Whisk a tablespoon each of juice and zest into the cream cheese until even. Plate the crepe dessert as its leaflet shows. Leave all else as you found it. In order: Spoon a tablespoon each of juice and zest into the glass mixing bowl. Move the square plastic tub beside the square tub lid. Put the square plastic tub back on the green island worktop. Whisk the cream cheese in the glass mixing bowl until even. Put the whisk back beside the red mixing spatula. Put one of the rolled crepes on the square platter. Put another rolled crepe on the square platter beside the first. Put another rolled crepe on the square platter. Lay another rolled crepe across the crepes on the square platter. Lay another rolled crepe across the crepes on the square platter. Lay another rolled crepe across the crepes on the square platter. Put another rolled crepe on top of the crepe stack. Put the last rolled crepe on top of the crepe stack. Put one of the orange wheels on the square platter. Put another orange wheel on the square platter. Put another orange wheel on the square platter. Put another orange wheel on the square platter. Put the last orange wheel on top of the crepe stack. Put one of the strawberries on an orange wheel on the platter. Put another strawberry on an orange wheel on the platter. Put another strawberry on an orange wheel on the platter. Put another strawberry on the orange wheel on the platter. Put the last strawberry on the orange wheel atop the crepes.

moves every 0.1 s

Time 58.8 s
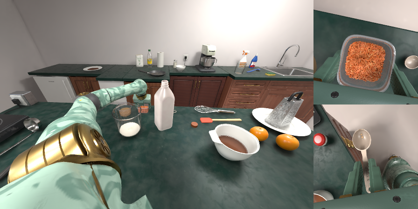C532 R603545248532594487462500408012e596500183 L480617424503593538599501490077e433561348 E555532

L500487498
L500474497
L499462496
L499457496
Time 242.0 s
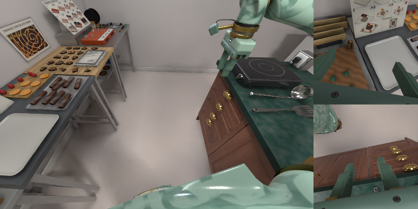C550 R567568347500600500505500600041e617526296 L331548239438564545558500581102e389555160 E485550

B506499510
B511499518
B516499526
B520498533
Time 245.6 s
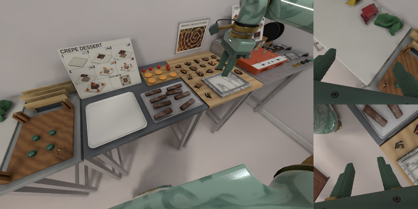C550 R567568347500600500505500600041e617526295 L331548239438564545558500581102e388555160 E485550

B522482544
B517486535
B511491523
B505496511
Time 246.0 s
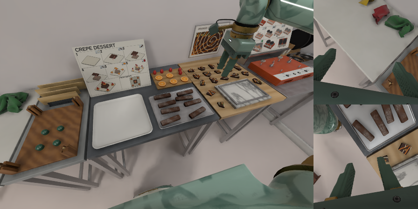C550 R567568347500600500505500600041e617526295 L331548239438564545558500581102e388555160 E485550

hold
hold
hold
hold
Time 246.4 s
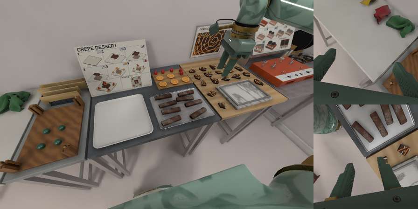C550 R567568347500600500505500600041e617526296 L331548239438564545558500581102e389555161 E485550

hold
hold
hold
hold
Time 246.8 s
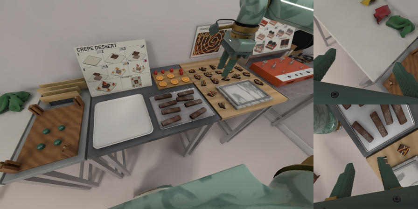C550 R567568347500600500505500600041e617526296 L331548239438564545558500581102e389555161 E485550

R509500494500498500500
R520500488500497500500
R533500482
R542500478
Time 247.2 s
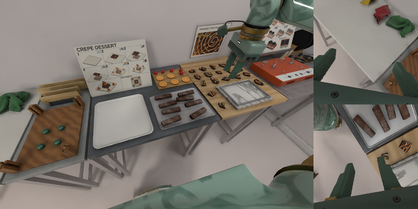C550 R575568343500600500502500600041e623528290 L331548239438564545558500581102e389555161 E485550

R546500476
R546500477
R538500481
R527500486
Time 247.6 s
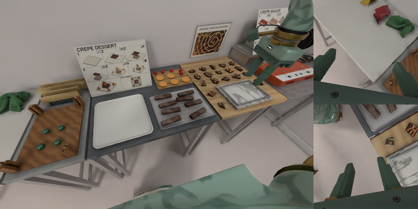C550 R592568334499600501502499600041e631535276 L331548239438564545558500581102e388555161 E485550

R515500492
hold
hold
hold
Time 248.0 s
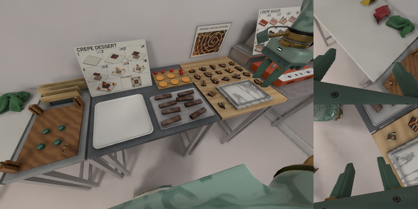C550 R596568331500600500502500600041e632537273 L331548239438564545558500581102e388555161 E485550

hold
hold
hold
hold
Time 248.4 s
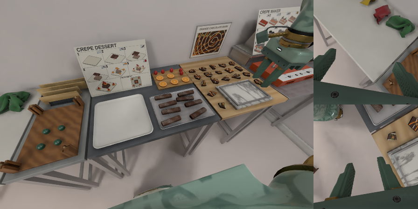C550 R596568331500600500502500600041e632537273 L331548239438564545558500581102e388555161 E485550

hold
hold
hold
hold
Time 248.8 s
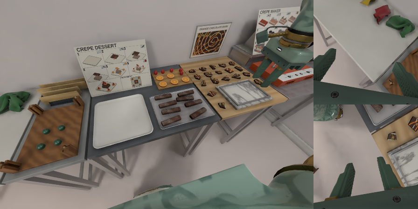C550 R596568331500600500502500600041e632537273 L331548239438564545558500581102e388555161 E485550

hold
hold
hold
hold
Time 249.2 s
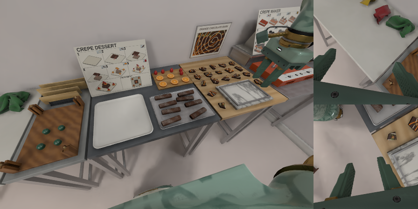C550 R596568331500600500502500600041e632537273 L331548239438564545558500581102e388555161 E485550

hold
hold
hold
hold
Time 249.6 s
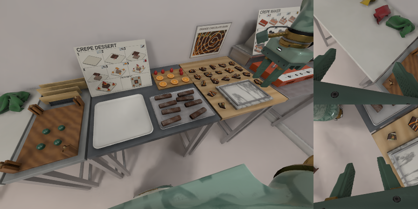C550 R596568332500600500502500600041e632537273 L331548239438564545558500581102e389555161 E485550

hold
hold
hold
hold
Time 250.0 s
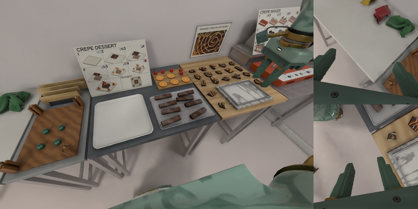C550 R596568332500600500502500600041e632537273 L331548239438564545558500581102e389555161 E485550

hold
hold
hold
hold
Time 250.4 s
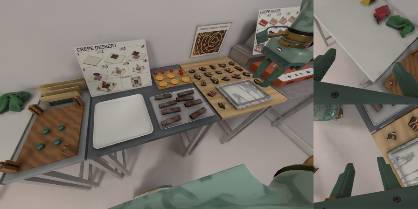C550 R596568331500600500502500600041e632537273 L331548239438564545558500581102e389555161 E485550

hold
hold
hold
hold
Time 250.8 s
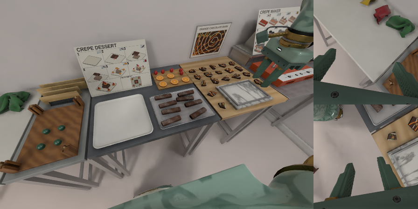C550 R596568331500600500502500600041e632537273 L331548239438564545558500581102e389555161 E485550

hold
hold
hold
hold
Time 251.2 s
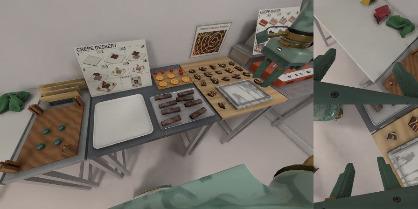C550 R596568331500600500502500600041e632537273 L331548239438564545558500581102e388555161 E485550

hold
hold
hold
hold
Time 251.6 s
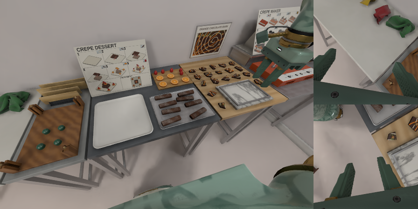C550 R596568331500600500502500600041e632537273 L331548239438564545558500581102e389555161 E485550

hold
hold
hold
hold
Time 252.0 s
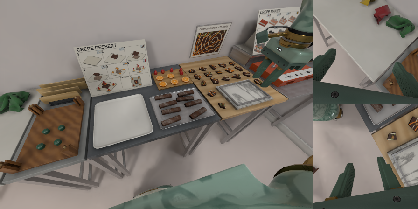C550 R596568331500600500502500600041e632537273 L331548239438564545558500581102e389555161 E485550

hold
hold
hold
hold
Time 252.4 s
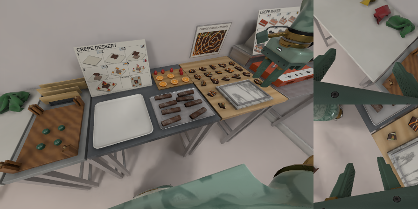C550 R596568331500600500502500600041e632537273 L331548239438564545558500581102e389555161 E485550

hold
hold
hold
hold
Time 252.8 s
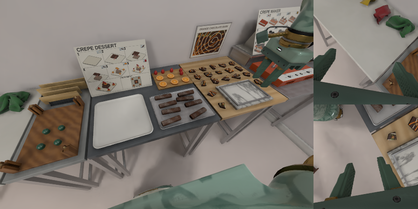C550 R596568331500600500502500600041e632537273 L331548239438564545558500581102e389555161 E485550

hold
hold
hold
hold
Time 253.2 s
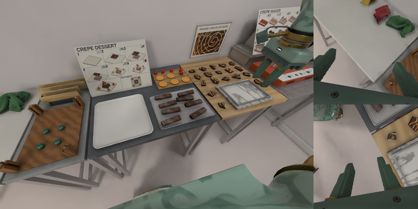C550 R596568331500600500502500600041e632537273 L331548239438564545558500581102e389555161 E485550

hold
hold
hold
hold
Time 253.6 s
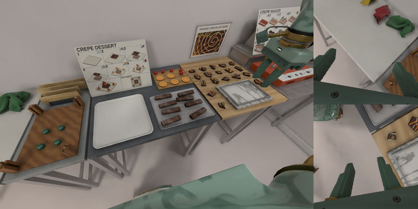C550 R596568331500600500502500600041e632537273 L331548239438564545558500581102e388555161 E485550

hold
hold
hold
hold
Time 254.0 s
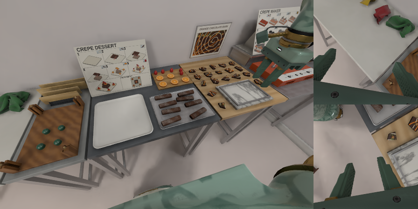C550 R596568331500600500502500600041e632537273 L331548239438564545558500581102e388555161 E485550

hold
hold
hold
hold
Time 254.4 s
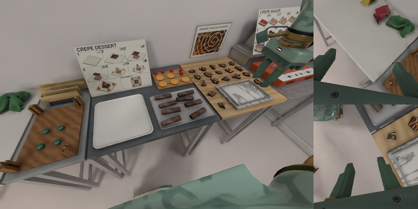C550 R596568331500600500502500600041e632537273 L331548239438564545558500581102e389555161 E485550

hold
hold
hold
hold
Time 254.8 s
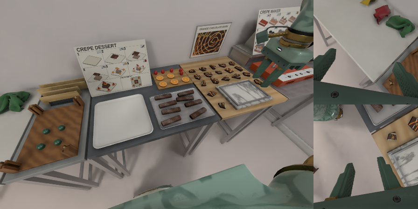C550 R596568331500600500502500600041e632537273 L331548239438564545558500581102e389555161 E485550

hold
hold
hold
hold
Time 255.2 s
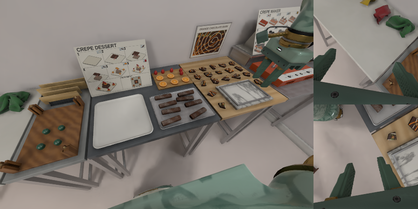C550 R596568331500600500502500600041e632537273 L331548239438564545558500581102e388555161 E485550

hold
hold
hold
hold
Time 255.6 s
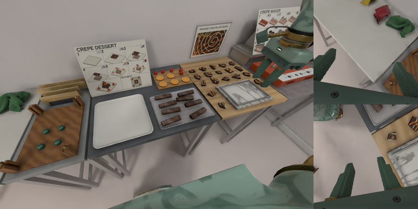C550 R596568331500600500502500600041e632537273 L331548239438564545558500581102e388555161 E485550

hold
hold
hold
hold
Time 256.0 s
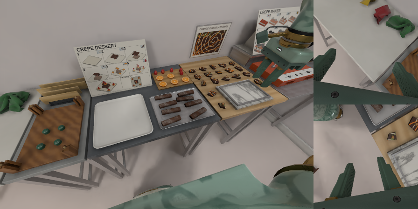C550 R596568331500600500502500600041e632537273 L331548239438564545558500581102e388555161 E485550

hold
hold
hold
hold
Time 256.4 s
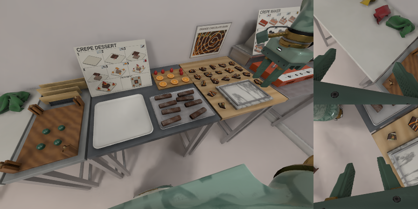C550 R596568331500600500502500600041e632537273 L331548239438564545558500581102e388555161 E485550

hold
hold
hold
hold
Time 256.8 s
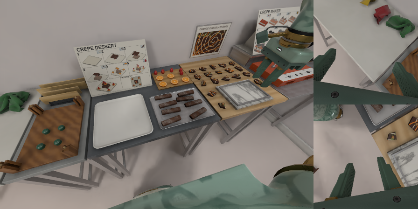C550 R596568331500600500502500600041e632537273 L331548239438564545558500581102e388555161 E485550

hold
hold
hold
hold
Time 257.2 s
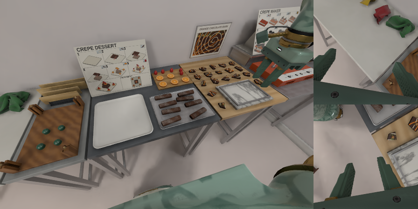C550 R596568331500600500502500600041e632537273 L331548239438564545558500581102e388555161 E485550

hold
hold
hold
hold
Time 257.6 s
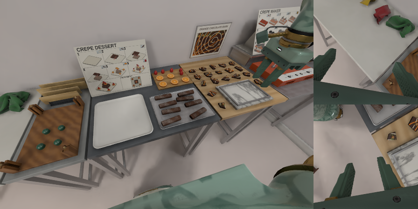C550 R596568331500600500502500600041e632537273 L331548239438564545558500581102e388555161 E485550

hold
hold
hold
hold
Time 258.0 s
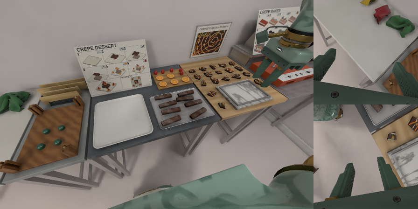C550 R596568331500600500502500600041e632537273 L331548239438564545558500581102e388555161 E485550

hold
hold
hold
hold
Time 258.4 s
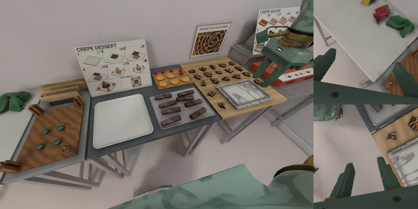C550 R596568331500600500502500600041e632537273 L331548239438564545558500581102e388555161 E485550

hold
hold
hold
hold
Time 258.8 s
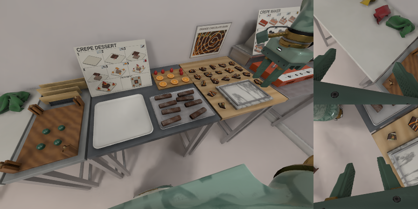C550 R596568331500600500502500600041e632537273 L331548239438564545558500581102e388555161 E485550

hold
hold
hold
hold
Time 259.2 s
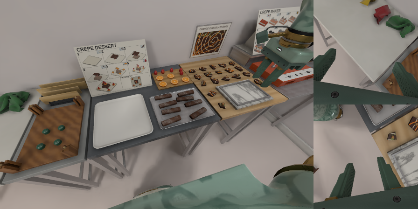C550 R596568331500600500502500600041e632537273 L331548239438564545558500581102e388555161 E485550

hold
hold
hold
hold
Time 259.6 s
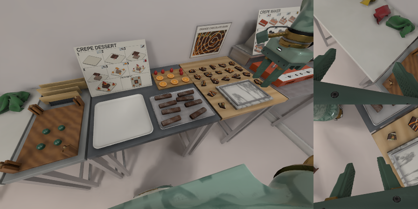C550 R596568331500600500502500600041e632537273 L331548239438564545558500581102e388555161 E485550

hold
hold
hold
hold
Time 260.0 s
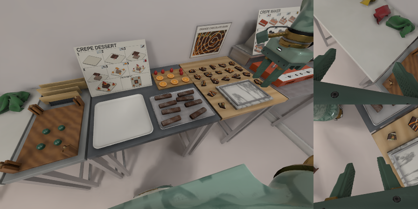C550 R596568331500600500502500600041e632537273 L331548239438564545558500581102e388555161 E485550

hold
hold
hold
hold
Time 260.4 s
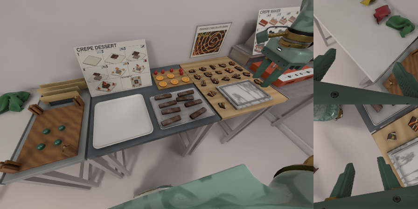C550 R596568331500600500502500600041e632537273 L331548239438564545558500581102e388555161 E485550

hold
hold
hold
hold
